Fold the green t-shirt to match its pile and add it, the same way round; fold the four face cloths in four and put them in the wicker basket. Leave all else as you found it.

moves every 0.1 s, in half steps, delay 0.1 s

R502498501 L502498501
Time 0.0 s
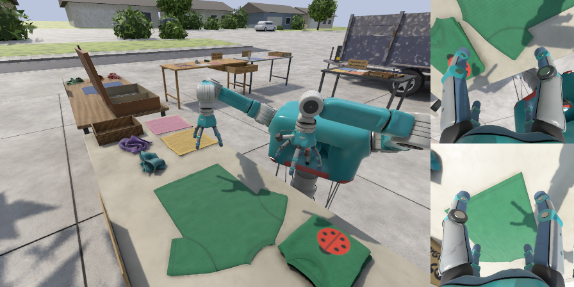C529 R490607454500600501583501444126t500427623i572500623m500572623r428500623e495566524 L572600401500600500417500556126t500573623i573500623m500427623r427500623e640560379

B501500496
B503500485
B505500470
R500496506 L499496504 B507499455
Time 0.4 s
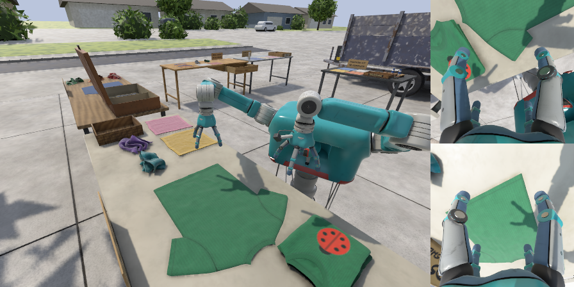C529 R489607456500600501581501442126t500427623i572500623m500572623r428500623e496566526 L570600401500600500419500559126t500573623i573500623m500427623r427500623e639560378

B509497445
R499498502 B511495439
R499498502 B512493436
L499498502 B513491439
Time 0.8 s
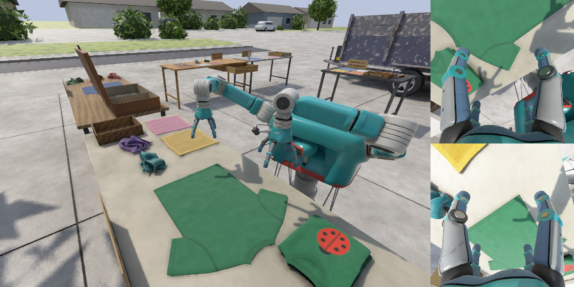C529 R485607480500600501569501427126t500427623i572500623m500572623r428500623e504566545 L553600410500600500432500573126t500573623i573500623m500427623r427500623e619560375

B513488445
B511486453
B509483461
B507481471
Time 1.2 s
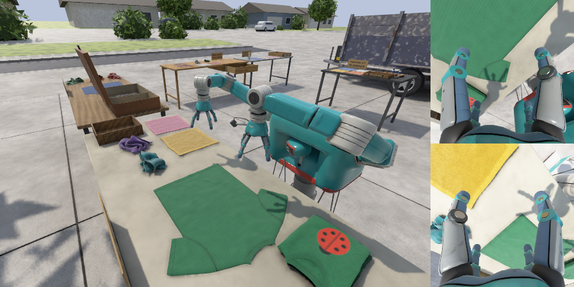C529 R485607505500600501552501414126t500427623i572500623m500572623r428500623e517566565 L536600422500600500449500586126t500573623i573500623m500427623r427500623e592560374

R498498499 B505479482
B503478490
hold
L504496501
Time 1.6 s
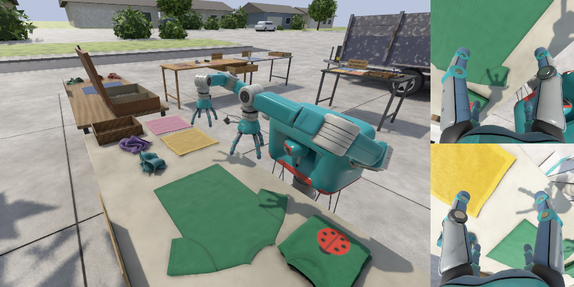C529 R485607511500600501546501411126t500427623i572500623m500572623r428500623e523566571 L532600426500600500454500589126t500573623i573500623m500427623r427500623e581560375

hold
hold
hold
hold
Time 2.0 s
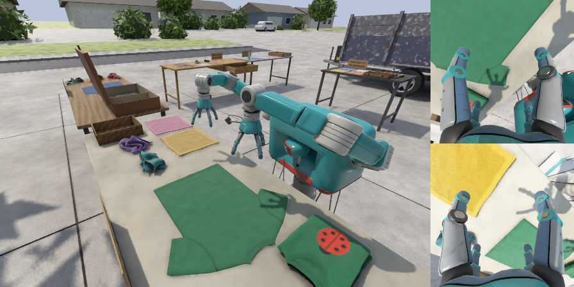C529 R485607511500600501547501412126t500427623i572500623m500572623r428500623e523566571 L533600426499600500453500588126t500573623i573500623m500427623r427500623e583560375

hold
hold
hold
hold
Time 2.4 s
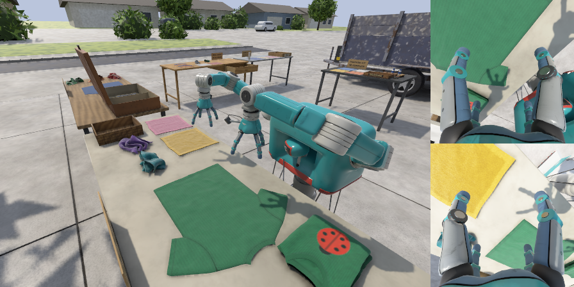C529 R486607512500600501546501411126t500427623i572500623m500572623r428500623e524566572 L532600426500600500454500589126t500573623i573500623m500427623r427500623e582560375

B500500500
Li505500498r495500498
Li512500494r488500494
R500498497 L501498498i516500491r484500491
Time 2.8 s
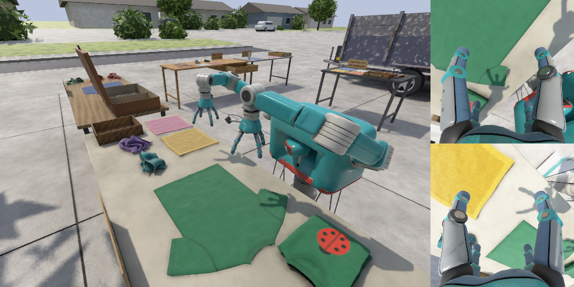C529 R487607513500600501546501411126t500427623i572500623m500572623r428500623e525566573 L533599427499600500455500589126t500573623i575500622m500427623r425500622e582560376

R497498495 L500500494
R501496498 Li511500492r489500492
Li510500492r490500492
L503496503r493500494
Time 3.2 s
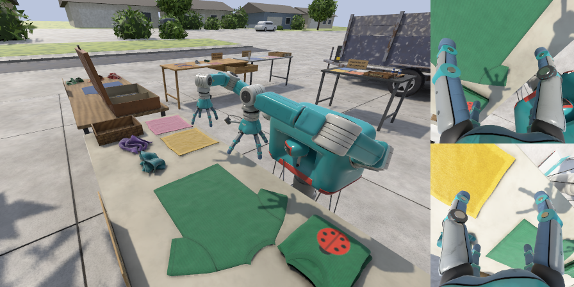C529 R485607512500600501546501411126t500427623i572500623m500572623r428500623e524566571 L532600426500600500454500589126t500573623i590500613m500427623r410500613e582560375

R502498501 L500498503
R503498503i501500500r499500500
Ri506500498r494500498
R502496504i512500494r488500494 L502496501
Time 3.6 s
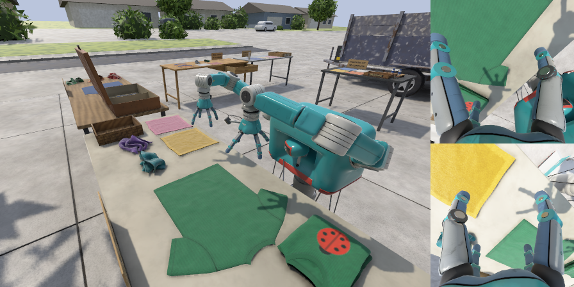C529 R485607512500600501546501411126t500427623i573500623m500572623r427500623e523566571 L532600426500600500454500589126t500573623i596500608m500427623r404500609e582560375

Ri518500489r482500489
R502498501i516500489r484500489
Ri513500491r487500491
hold
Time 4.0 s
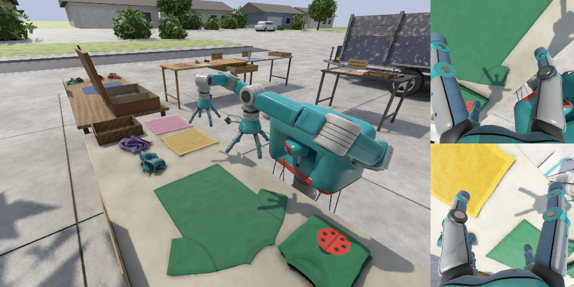C529 R485607512500600501546501411126t500427623i591500613m500572623r409500613e524566572 L532600426500600500454500589126t500573623i596500608m500427623r404500608e582560375

hold
Ri501500499r499500499
Rt500506500m500494500 Lt500494500m500506500
R503498497t500512500m500488500 L504498501500498500500t500488500m500512500
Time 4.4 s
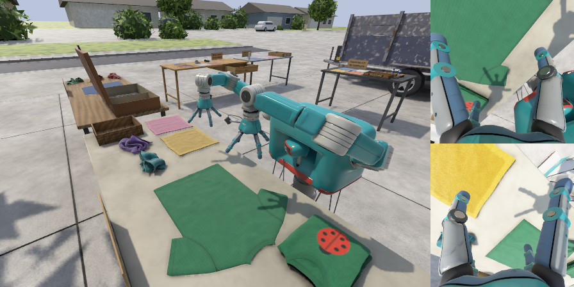C529 R485607512500600501546501411126t500428623i594500610m500572623r406500610e524566572 L532600426500600500454500589126t500572623i596500608m500427623r404500608e582560375

R505498491t500512500m500489500 L508498499500494500500t500488500m500512500
R511500483500498500500t500510499m500490499 L512498495500490500500t500490500m500511500
R515502476t500507500m500490500 L516498493500488500500t500493500m500511500
R516504469500498500500t500505500m500489500 L521500491500482500500m500511500
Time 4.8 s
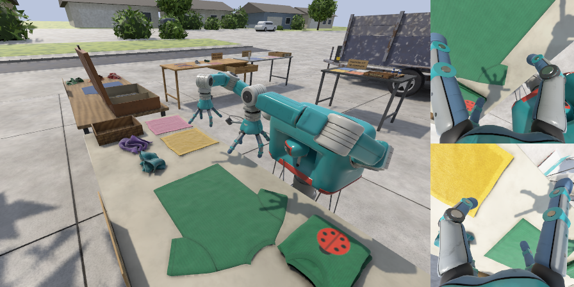C529 R487607509500600501547501412103t500442623i594500610m500558623r406500610e523566571 L534600425500600500449500586103t500558624i596500608m500442624r404500608e583560374

R518506463500498500500t500505500m500488500 L525502489500478500500t500496500m500511500
R523510457500496500500t500506500m500489500 L532506487500472500500t500494500m500511500
R526514454t500507500m500489500 L534510487500470500500t500493500m500511500
R526518451499496502500t500508500m500488500 L534514487500468500500t500492500m500512500
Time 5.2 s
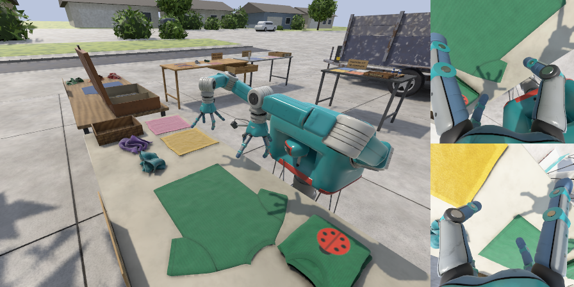C529 R491610500500600501549501413083t500449623i594500610m500545623r406500610e520565566 L540601423499600500434500575084t500552624i596500608m500455624r404500608e586559369

R524518452t500508500m500488500 L534516487500466500500t500492500m500512500
R523520454500496500500t500508500m500488500 L534520487500466500500t500492500m500512500
R523522457498496499500t500510500m500494500 L534524487500466500500t500491500m500506500
R521526460498496499500t500512500m500494500e488498471 L532526487498466499500t500488500m500506500
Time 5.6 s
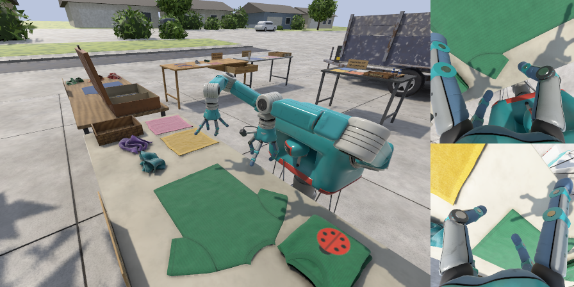C529 R496615490500600501551501414060t500459623i594500610m500532624r406500610e517565560 L547606420499600500417499557060t500542624i596500608m500468624r404500608e591558363

R519528461500496500500t500512500m500496500 L530528489498466499500t500487500m500504500
R518526466499496502500t500505498m500490497 L530532489500466500500t500497499m500505499
R517528467499496502500t500501500m500498500 L532534490500466500500t500488495i497500503m500520492r501500501
R517530470500496500500t500506499m500492498 L531536492500466500500t500497499i500500501m500502499r499500500
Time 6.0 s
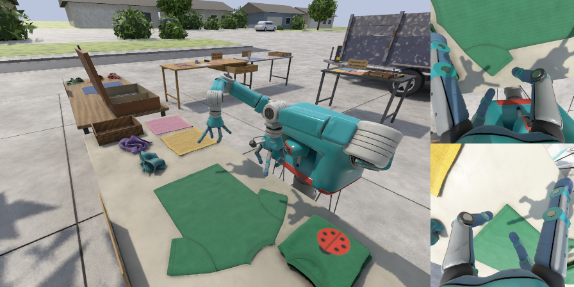C529 R500621482500600500554500416041t500470622i594500610m500525622r406500610e514565553 L553613417500600500406500533044t500531623i596500608m500474623r404500608e595558359

R515532473500496500500t500519493i499500500m500478489r501500500 L529538490500468500500t500488497i497500502m500513495r501500501
R513532475t500503501i502500498m500502501r498500498 L529538490500468500500t500501502i499500500m500491503r500500501e514502486
R514534478500496500500t500497502i503500497r497500497 L528540492500466500500i502500498e513500488
R511534483i503500497r497500497 L526542493500466500500i503500497r499500499
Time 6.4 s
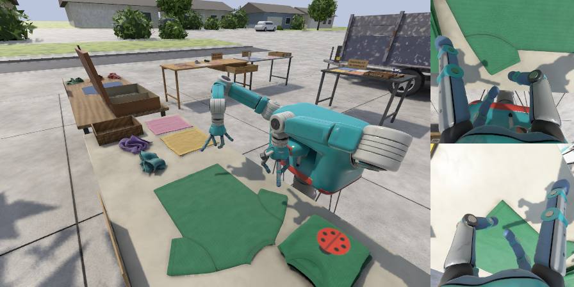C529 R503629475500600500556500417023t500479621i593500612m500516620r407500612e511567547 L559622415500600500400500508029t500523622i592500612m500481621r404500609e598559355

R510536485497498500500i503500497r497500497 L526544493500466500500
R507538485i503500497r497500497 L525548492500468500500i503500497
R507538488500500500500 L524550494500470500500
R505538491m500501500 L519554495500472500500i506500495
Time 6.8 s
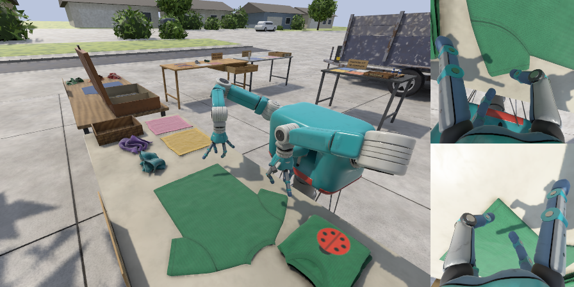C529 R504638472500600500557500418038t500474623i593500612m500526623r407500612e509570544 L565633413500600500401500483039t500526623i592500612m500474623r404500608e600561352

R505532494 L514550499500476500500
R504526495 L513544500500482500500i503500497
R504518498 L510532498500488500500i502500498
R503512500 L507520498500492500500
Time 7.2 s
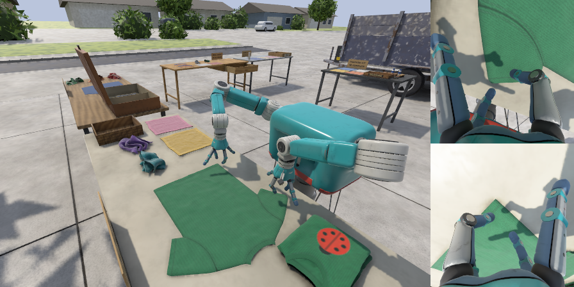C529 R505645470500600500557500418039t500474623i593500612m500526623r407500612e507573541 L567644412500600500406500467039t500526623i595500610m500474623r404500608e598565351

R502506501 L504510501500494500500
hold
L502498501
hold
hold
